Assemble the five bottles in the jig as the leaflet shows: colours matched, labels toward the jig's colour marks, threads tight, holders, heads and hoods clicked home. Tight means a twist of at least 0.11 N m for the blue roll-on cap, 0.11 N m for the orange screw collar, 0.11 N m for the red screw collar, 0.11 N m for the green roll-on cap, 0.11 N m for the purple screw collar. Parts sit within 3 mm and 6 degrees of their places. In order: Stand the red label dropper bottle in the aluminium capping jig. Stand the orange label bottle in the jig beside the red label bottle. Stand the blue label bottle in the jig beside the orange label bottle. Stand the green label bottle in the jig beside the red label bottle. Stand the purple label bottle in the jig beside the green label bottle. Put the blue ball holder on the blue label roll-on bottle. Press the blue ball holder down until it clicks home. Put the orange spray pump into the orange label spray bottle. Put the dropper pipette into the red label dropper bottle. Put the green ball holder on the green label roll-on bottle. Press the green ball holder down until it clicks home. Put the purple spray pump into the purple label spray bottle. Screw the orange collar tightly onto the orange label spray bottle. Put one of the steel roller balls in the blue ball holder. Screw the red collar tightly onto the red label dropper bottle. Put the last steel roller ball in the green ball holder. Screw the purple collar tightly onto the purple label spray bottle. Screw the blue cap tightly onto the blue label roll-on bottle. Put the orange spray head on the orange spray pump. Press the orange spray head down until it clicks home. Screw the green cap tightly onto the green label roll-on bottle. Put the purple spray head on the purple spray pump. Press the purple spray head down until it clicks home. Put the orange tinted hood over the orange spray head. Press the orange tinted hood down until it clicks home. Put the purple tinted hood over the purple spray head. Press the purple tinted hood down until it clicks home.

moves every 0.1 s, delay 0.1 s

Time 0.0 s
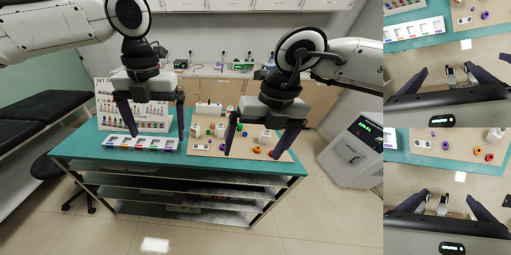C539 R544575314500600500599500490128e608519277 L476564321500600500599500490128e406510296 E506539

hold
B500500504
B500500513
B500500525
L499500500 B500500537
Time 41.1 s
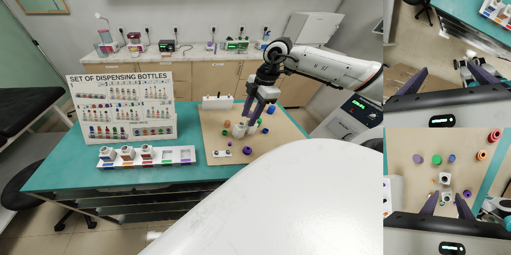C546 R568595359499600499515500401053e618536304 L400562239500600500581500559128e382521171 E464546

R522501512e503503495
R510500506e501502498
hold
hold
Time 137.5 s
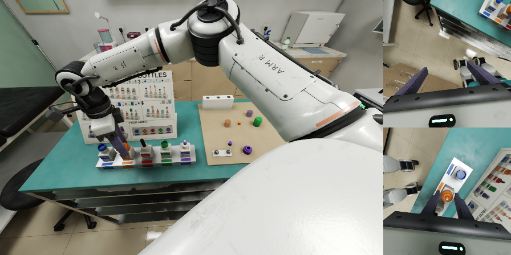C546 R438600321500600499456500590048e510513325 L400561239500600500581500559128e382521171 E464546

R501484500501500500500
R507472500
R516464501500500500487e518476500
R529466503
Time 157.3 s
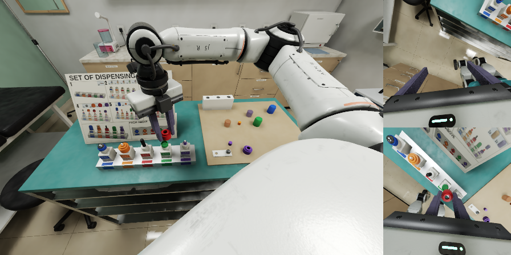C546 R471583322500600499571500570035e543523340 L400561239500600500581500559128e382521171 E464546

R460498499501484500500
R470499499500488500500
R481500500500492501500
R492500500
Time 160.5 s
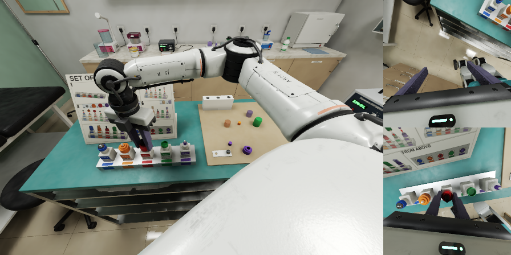C546 R456599322500600500585500447035e530529338 L400561239500600500581500559128e382521171 E464546

R501502500500551500500
R500502500500552500500e500494499
R500501500500552500500
R501501500500551500500
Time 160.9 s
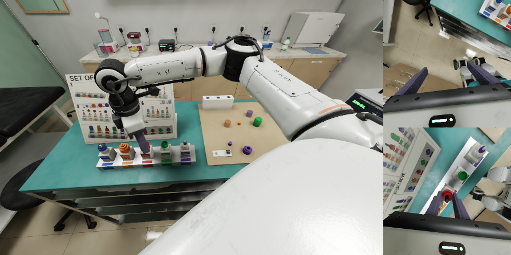C546 R456599322500600500532500405035e530526338 L399561239500600500581500559128e382521171 E464546

R501501500500551500500
R501501500500551500500
R500501500500551499500
R500501500500551499500
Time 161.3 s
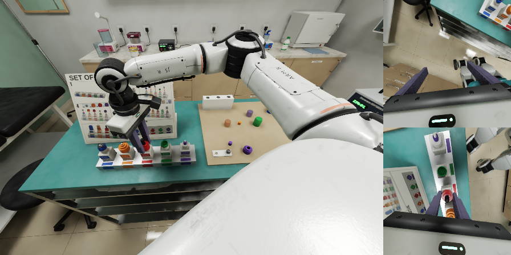C546 R456599322500600500448500415035e530525337 L400561239500600500581500559128e382521171 E464546

R501501500500551500500
R501501500500551500500e500494499
R501501500500551499500
R500501500500550499500
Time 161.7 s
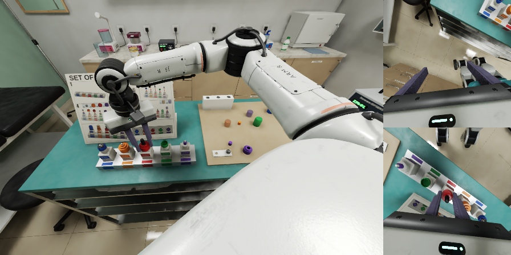C546 R456599322500600500403500476035e530523337 L400561239500600500581500559128e382521171 E464546

R500500500500550500500
R501500500500551500500
R500500500500551500500
R500500500500550500500e498493498
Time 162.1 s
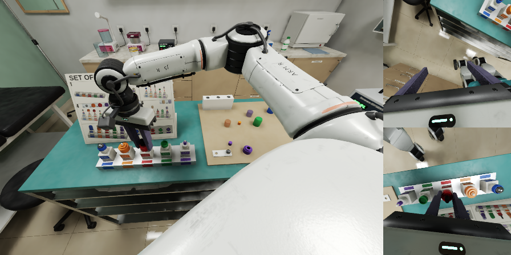C546 R457599322500600500413500550035e530522337 L400561239500600500581500559128e382521171 E464546

R500500500500544500500
R500500500500534499500
R500500500500519499500
hold
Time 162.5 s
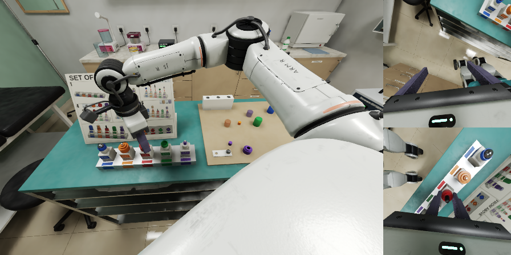C546 R456599322500600500449500586035e529520336 L400561239500600500581500559128e382521171 E464546

R501500500500501500500
hold
hold
R500500500500500500512
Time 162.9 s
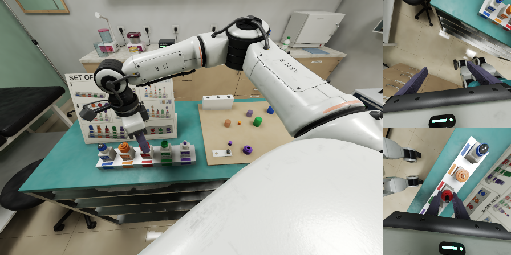C546 R457599322500600500449500586035e530520336 L400561239500600500581500559128e382521171 E464546

hold
hold
hold
R500500500500498500500
R500500500500486500500
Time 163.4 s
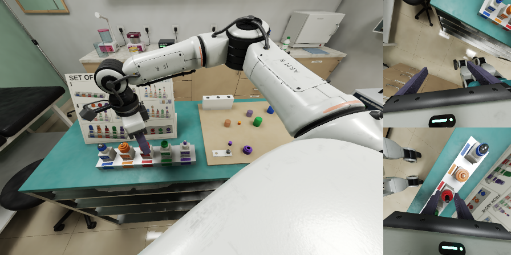C546 R457599322500600500449500586047e530520336 L400561239500600500581500559128e382521171 E464546

R500500500500472500500
R500500500500460500500
R500500500500453500500
R500500500500450500500
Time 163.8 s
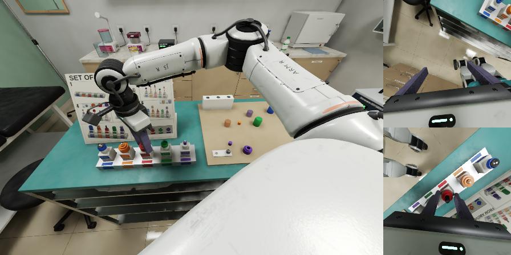C546 R457599322500600500411500545047e530522337 L400561239500600500581500559128e382521171 E464546

R500500500500449500500
R500500501500449500500
R500500501500449500500e499501500
R500500500500450500500
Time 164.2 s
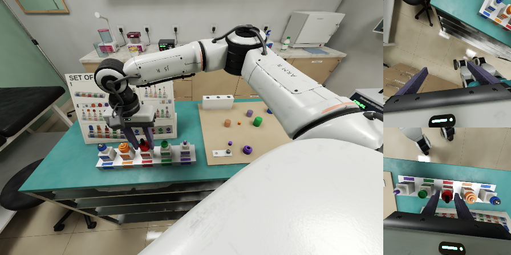C546 R457599322500600500405500469047e530524337 L400561239500600500581500559128e382521171 E464546

R500500499500450500500
R500500500500449500500
R500500500500449500500
R500500500500449500500
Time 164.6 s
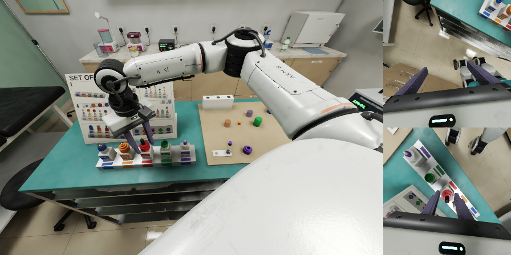C546 R457599322500600500445500417047e530526337 L400561239500600500581500559128e382521171 E464546

R500500500500449500500
R500500500500450500500
R500500500500450500500
R500500500500449500500
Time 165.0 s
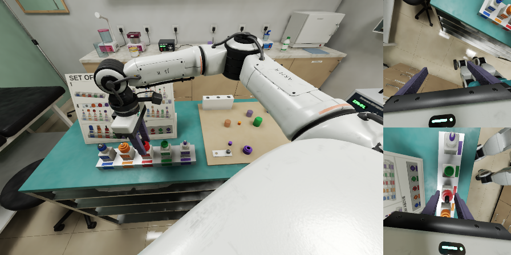C546 R457599322500600500519500402047e530528338 L400561239500600500581500559128e382521171 E464546

R500500500500449500500e500500500
R500500500500449500500
R500500500500449500500
R500501500500449500500
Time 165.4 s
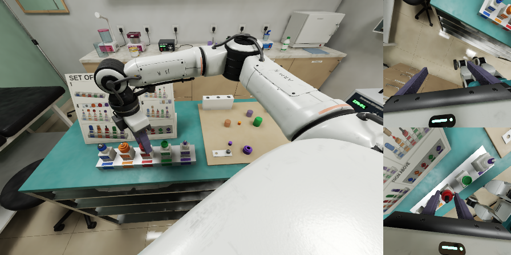C546 R457599322500600500582500443047e530528338 L400561239500600500581500559128e382521171 E464546

R500500500500449500500
R500500500500450499500
R500500500500451499500
R500500500500456500500
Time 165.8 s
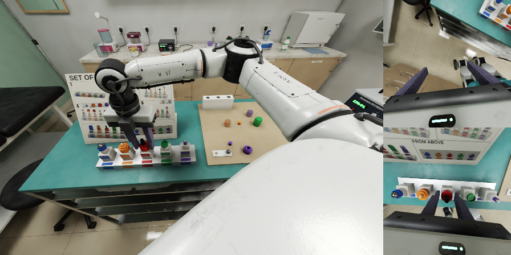C546 R457599322500600500597500526047e530530338 L400561239500600500581500559128e382521171 E464546

R500500500500465500500
R500500500500480500500
hold
hold
